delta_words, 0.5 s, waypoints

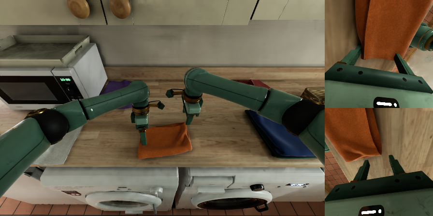R 110 464 398, -1 100 9, -10 -9 99, 56. L -82 524 341, 3 95 -30, 9 -30 -95, 93. Base. Head 0 46. Camera 1465, 0 72 70, 100 0 0

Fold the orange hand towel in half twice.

R right 38 up 21 near 13 tipaway 2 cw 1 L left 1 up 8 away 10 tipaway 2 B500500500
